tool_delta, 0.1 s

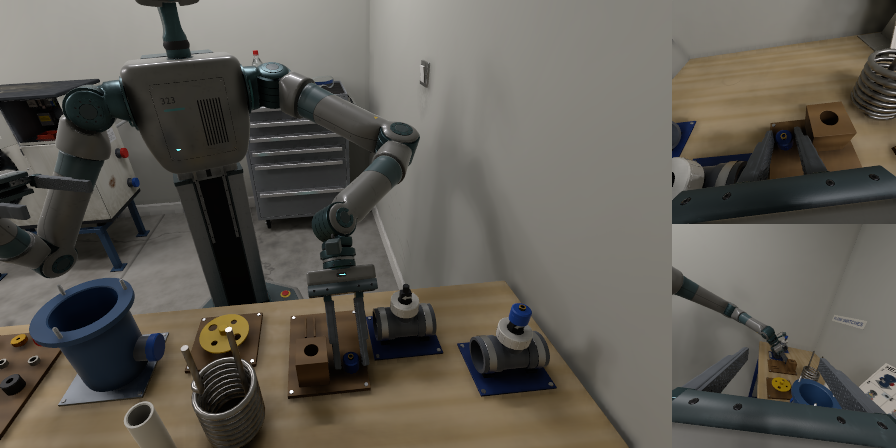R -534 276 572, 99 7 -14, -13 -14 -98, 128. L 2 540 401, 9 68 -73, -99 0 -12, 38. Base. Camera 568, -2 53 85, 100 5 0

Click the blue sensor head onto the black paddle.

R500500500 L499500500499500501462 B500500500
